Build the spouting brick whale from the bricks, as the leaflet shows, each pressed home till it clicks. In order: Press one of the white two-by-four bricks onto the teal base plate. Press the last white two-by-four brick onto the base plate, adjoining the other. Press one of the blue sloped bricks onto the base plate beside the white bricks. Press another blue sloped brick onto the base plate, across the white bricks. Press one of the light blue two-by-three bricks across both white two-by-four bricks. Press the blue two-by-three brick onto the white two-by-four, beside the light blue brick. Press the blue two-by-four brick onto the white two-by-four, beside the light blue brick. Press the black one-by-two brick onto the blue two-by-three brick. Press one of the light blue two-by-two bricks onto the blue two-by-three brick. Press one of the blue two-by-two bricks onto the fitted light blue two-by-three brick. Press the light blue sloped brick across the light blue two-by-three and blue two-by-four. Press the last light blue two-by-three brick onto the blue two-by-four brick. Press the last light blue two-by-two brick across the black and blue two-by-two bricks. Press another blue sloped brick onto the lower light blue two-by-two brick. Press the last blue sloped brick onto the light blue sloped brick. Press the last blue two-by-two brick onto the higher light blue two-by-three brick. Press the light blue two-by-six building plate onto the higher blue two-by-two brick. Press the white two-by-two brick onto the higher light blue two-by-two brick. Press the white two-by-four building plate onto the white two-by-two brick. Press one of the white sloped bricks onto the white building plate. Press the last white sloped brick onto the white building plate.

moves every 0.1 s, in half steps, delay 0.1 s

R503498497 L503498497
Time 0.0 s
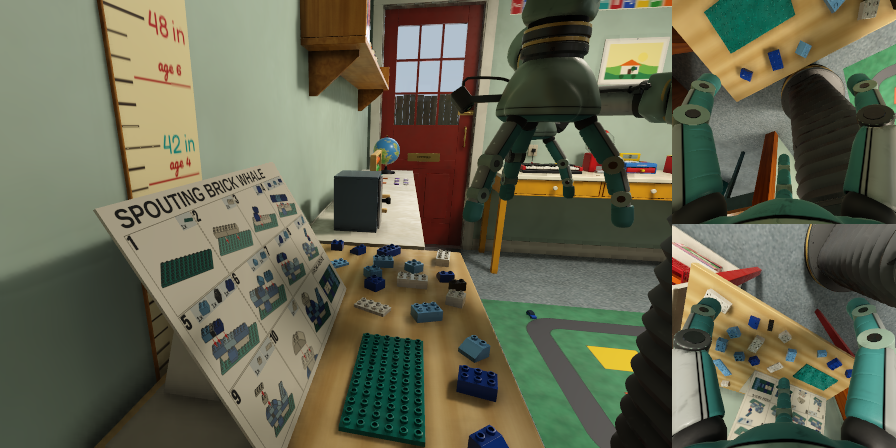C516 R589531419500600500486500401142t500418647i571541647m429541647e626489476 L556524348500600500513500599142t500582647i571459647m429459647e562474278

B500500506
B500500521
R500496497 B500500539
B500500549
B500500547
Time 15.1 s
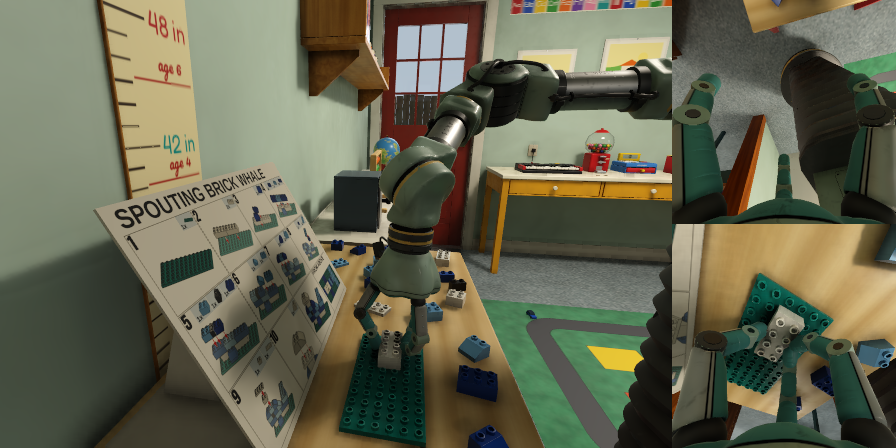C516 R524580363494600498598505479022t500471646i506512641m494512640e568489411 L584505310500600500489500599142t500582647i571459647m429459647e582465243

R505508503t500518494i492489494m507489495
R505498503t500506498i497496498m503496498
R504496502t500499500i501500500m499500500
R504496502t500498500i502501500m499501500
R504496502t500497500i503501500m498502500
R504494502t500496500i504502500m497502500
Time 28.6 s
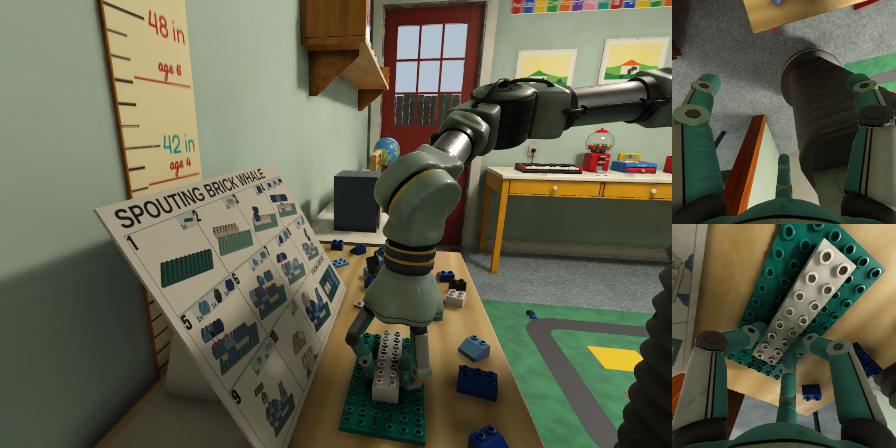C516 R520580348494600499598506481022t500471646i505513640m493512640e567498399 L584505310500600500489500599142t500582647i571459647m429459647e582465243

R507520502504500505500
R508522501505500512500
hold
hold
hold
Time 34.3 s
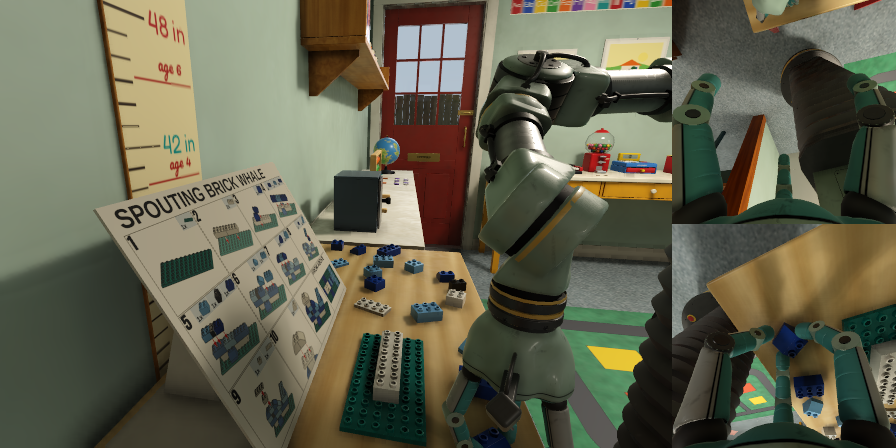C516 R543581320500600500453500588027t500482644i521508645m479509645e568492380 L583505309500600500489500599142t500582647i571459647m429459647e582465243

R503498503t500504498i483495492
Rm517496493
hold
hold
hold
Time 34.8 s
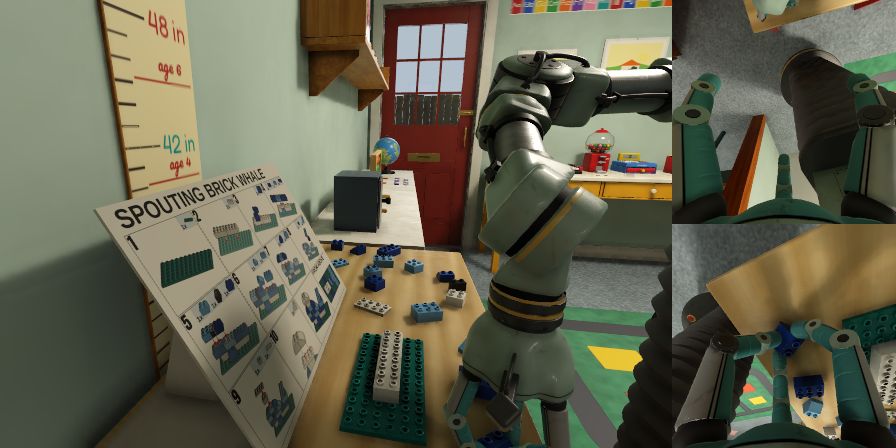C516 R543581321500600500453500588021t500488641i521505644m479505645e568492380 L583505309500600500489500599142t500582647i571459647m429459647e582465243

hold
R501488502i483497493
R501478504500498500500
R497462513500492500500
R493456529501482502500
R483458555501464504500
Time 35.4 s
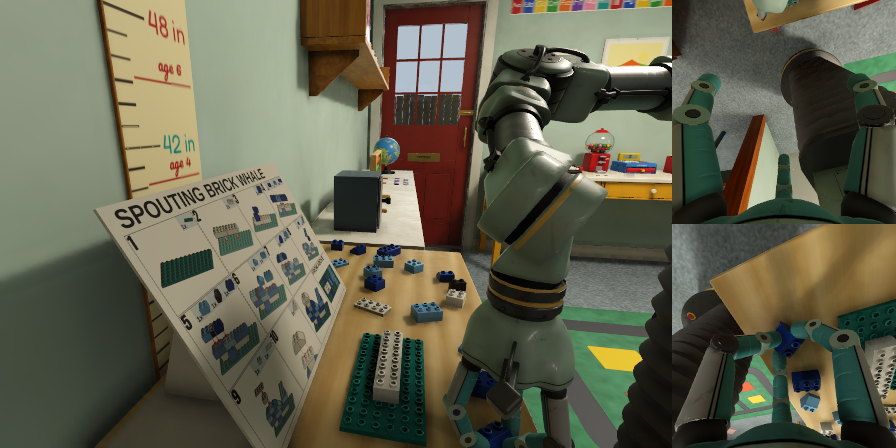C516 R542576322500600500450500586021t500488641i521505644m479505645e567488382 L583505309500600500489500599142t500582647i571459647m429459647e582465243

R475466580501448504500
R467476602504434505500m518497493
R462482611504426505500
R463488613505424503500
R464492607505428503500
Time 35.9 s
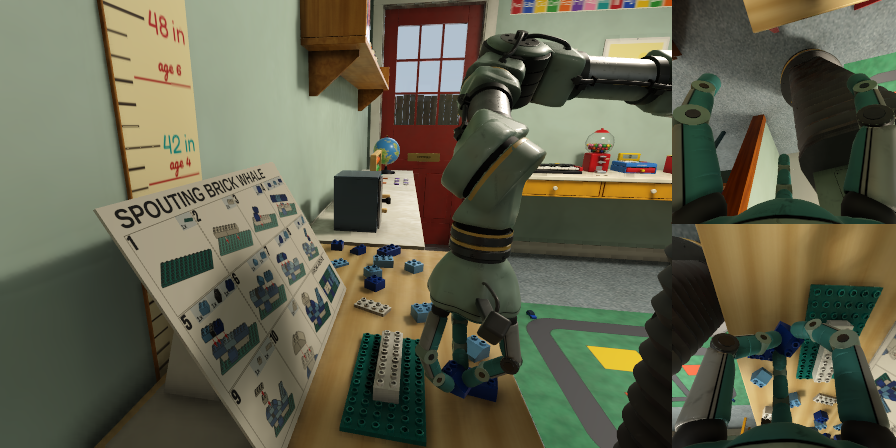C516 R536571340496600501420496559021t500488641i521505644m479505645e567482394 L583505310500600500489500599142t500582647i571459647m429459647e582465243

R471496591505438503500
R477500573505450503500
R485504548504466502500
R493506529501480502500
R497504513501490502500
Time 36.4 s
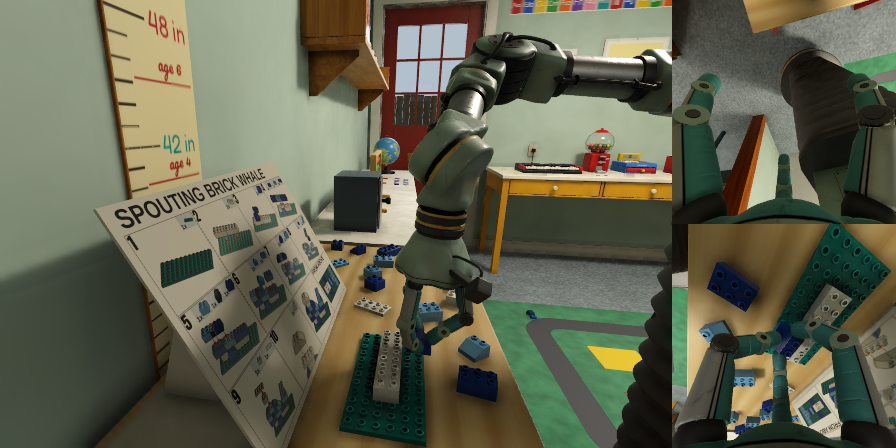C516 R530572357493600502403493523021t500488641i521505644m479505645e568480408 L583505310500600500489500599142t500582647i571459647m429459647e582465243

R499502506
Rt500501499
hold
Rm518498493
hold
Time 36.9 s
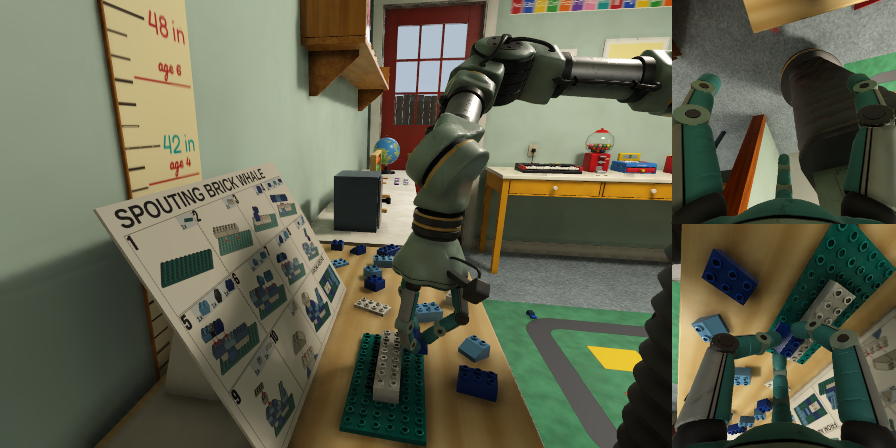C516 R530572357493600503402492521020t500489640i521505644m479505645e568480408 L583505310500600500489500599142t500582647i571459647m429459647e582465243

R503500500500504497500
R502504499501504494500
R502512499501504494500
R502520499
R501524502
R500522503
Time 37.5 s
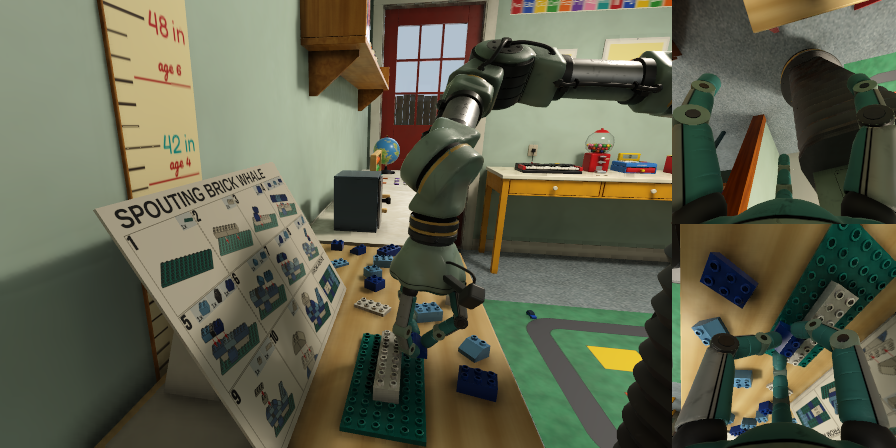C516 R530575357496600503403495523020t500489640i521505644m479505645e568483406 L583505310500600500489500599142t500582647i571459647m429459647e582465243

R498514504
R500510503
R503508500
R503506500
hold
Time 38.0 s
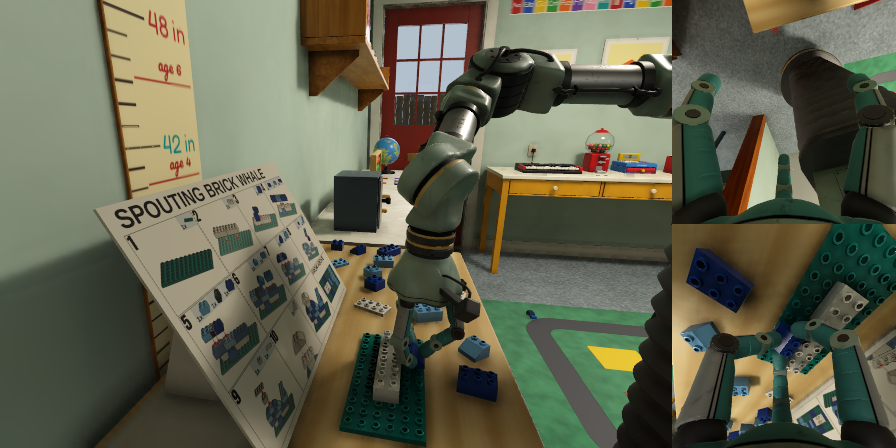C516 R529579358496600503403495523020t500489640i521505644m479505645e568485406 L583505310500600500489500599142t500582647i571459647m429459647e582465243

Ri483498493
R503500500
Rm518498492
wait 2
R501502502499502496500t500500501
R501504502499502493500
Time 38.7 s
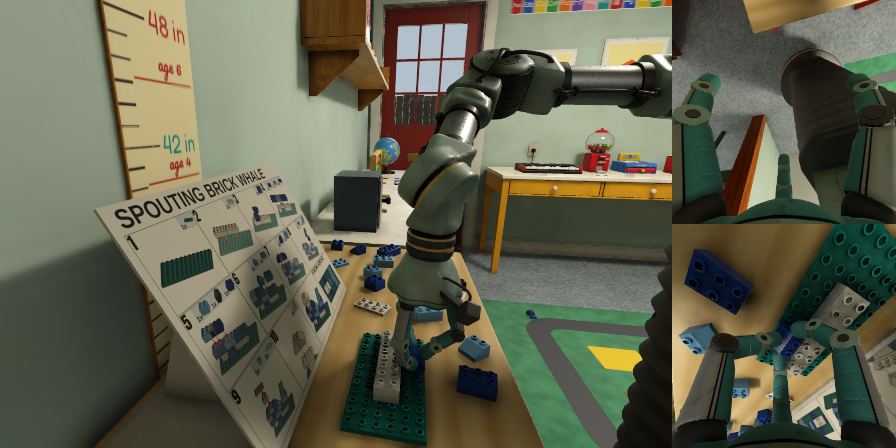C516 R529579357496600503403495523020t500489640i521505644m479506644e568485406 L583505310500600500489500599142t500582647i571459647m429459647e582465243

R501506502498502488500
R501508502498502488500
R500512503497502490500i482499493m518498493
R500514503498500491500
R501514502498500494500
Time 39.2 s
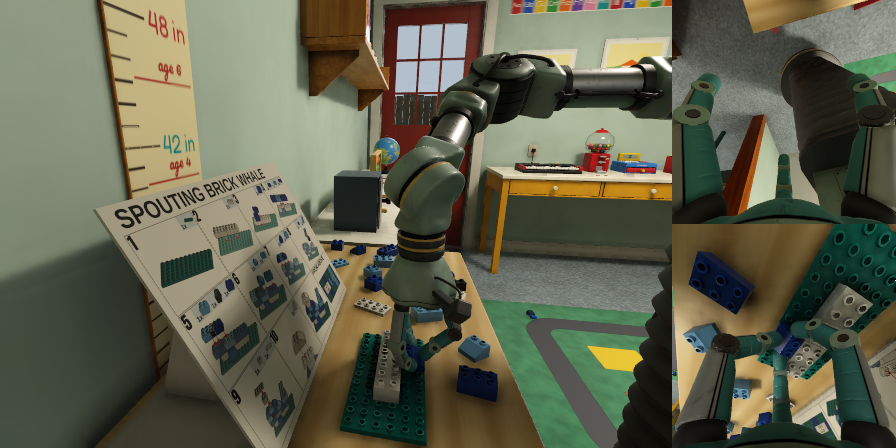C516 R529579357503600501403502524020t500489641i521505644m479506644e567487405 L583505310500600500489500599142t500582647i571459647m429459647e582465243

R501516502
hold
R501516502i483500494
Ri483498494m517497493
hold
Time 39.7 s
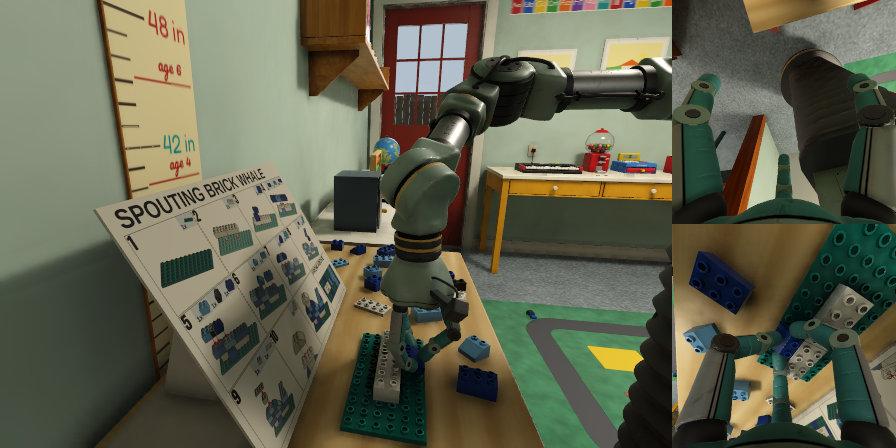C516 R529580357504600500403504524020t500488641i521504644m479505644e567489405 L584505310500600500489500599142t500582647i571459647m429459647e582465243

hold
R501516502505500491500
R501518502506500485500
R501518502506500485500
hold
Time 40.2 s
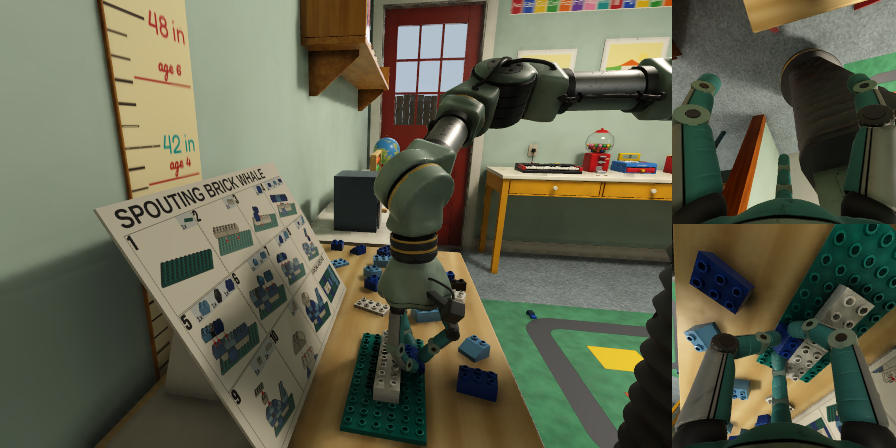C516 R529580357508600501403507524020t500488641i520501643m478504644e567489403 L584505310500600500489500599142t500582647i571459647m429459647e582465243

hold
hold
R504520505505502488500i485502494
R503522503506502482500
R503522503506500482500
hold
